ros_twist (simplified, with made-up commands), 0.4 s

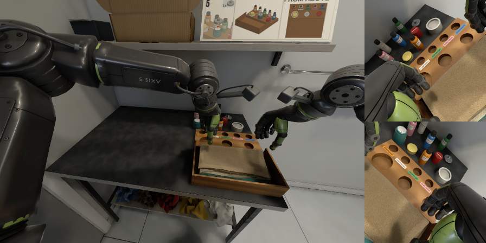R 441 -226 154, -19 6 -98, 96 23 -18, 47, tips 15 16 124, 21 78 125, 4 78 125, -13 78 122, -28 80 109. L 437 -47 156, -20 -6 -98, -95 26 18, 46, tips 15 -16 124, 21 -77 125, 4 -78 125, -13 -78 122, -28 -80 109. Base. Head 8 35. Camera 109 11 444, 81 11 -58, 14 -99 0

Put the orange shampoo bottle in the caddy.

right_twist: {linear: {x: 0.005, y: -0.002, z: 0.007}, angular: {x: 0.01, y: -0.09, z: -0.02}}
right_gripper: {position: 0.047}
right_thumb: {thumb_x: 0.000, thumb_y: 0.000, thumb_z: 0.000}
right_index: {index_x: 0.000, index_y: 0.000, index_z: 0.000}
right_middle: {middle_x: 0.000, middle_y: 0.000, middle_z: 0.000}
right_ring: {ring_x: 0.000, ring_y: 0.000, ring_z: 0.000}
right_little: {little_x: 0.000, little_y: 0.000, little_z: 0.000}
left_twist: {linear: {x: 0.003, y: 0.003, z: 0.008}, angular: {x: -0.01, y: -0.08, z: 0.01}}
left_gripper: {position: 0.046}
left_thumb: {thumb_x: 0.000, thumb_y: 0.000, thumb_z: 0.000}
left_index: {index_x: 0.000, index_y: 0.000, index_z: 0.000}
left_middle: {middle_x: 0.000, middle_y: 0.000, middle_z: 0.000}
left_ring: {ring_x: 0.000, ring_y: 0.000, ring_z: 0.000}
left_little: {little_x: 0.000, little_y: 0.000, little_z: 0.000}
cmd_vel: {linear: {x: 0.000, y: 0.000}, angular: {z: 0.000}}
head: {pan: 0.00, tilt: 0.00}
